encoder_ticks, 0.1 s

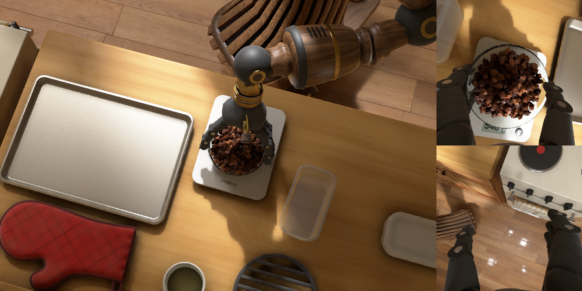R joints 45 13 71 36 -107 25, 693 -253 205, 15 41 -90, 94 -35 0, 126, tips 0 -75 145, 23 74 147, 0 74 147, -23 74 147. L joints -14 47 114 -159 81 -16, 450 496 63, 31 33 -89, 81 -58 7, 126, tips 0 73 145, 23 -68 147, 0 -75 145, -23 -61 147. Torso joints 916. Camera 683 844 1424, -14 -26 -96, -87 49 -1
2560,2194,2851,2459,832,2336,126,0,-75,145,23,74,147,0,74,147,-23,74,147,1894,2582,3343,237,2971,1868,126,0,73,145,23,-68,147,0,-75,145,-23,-61,147,916

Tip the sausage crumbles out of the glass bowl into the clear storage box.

2560,2194,2851,2458,831,2336,126,0,-75,145,23,74,147,0,74,147,-23,74,147,1896,2584,3346,236,2979,1867,114,0,39,150,23,-48,150,0,-59,150,-23,-41,148,916
